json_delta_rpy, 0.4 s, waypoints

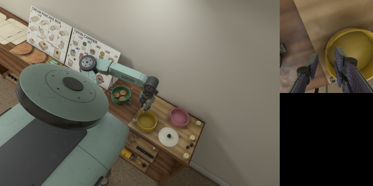R 557 -104 98, 0 1 -100, -33 -94 -1, 30. Base. Camera -34 -275 1037, 57 21 -79, 52 -84 15

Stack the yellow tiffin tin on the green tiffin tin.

{"arm": {"position": {"x": -14.4, "y": 5.0, "z": -55.6}, "rotation": {"roll": -0.1, "pitch": 0.1, "yaw": 0.0}}}
